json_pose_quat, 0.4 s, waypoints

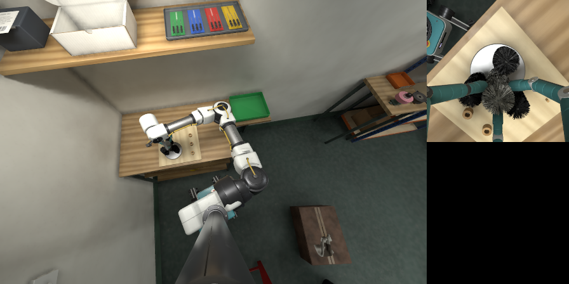R 488 93 964, 0 0 -100, 100 -2 0, 34, tips 0 -23 198, 20 12 198, -21 12 198. Base. Camera 53 -30 1866, 32 -17 -93, -46 -89 0
{"arm": {"position": [0.488, 0.093, 0.964], "rotation": [0.001, -0.714, -0.700, -0.002], "gripper": 0.034, "thumb": [0.000, -0.023, 0.198], "index": [0.020, 0.012, 0.198], "middle": [-0.021, 0.012, 0.198]}, "base": [0.000, 0.000, 0.000]}

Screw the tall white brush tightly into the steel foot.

{"arm": {"position": [0.489, 0.092, 0.965], "rotation": [0.001, -0.967, -0.253, -0.001], "gripper": 0.036, "thumb": [0.000, 0.013, 0.183], "index": [-0.027, -0.014, 0.173], "middle": [0.025, -0.017, 0.173]}}
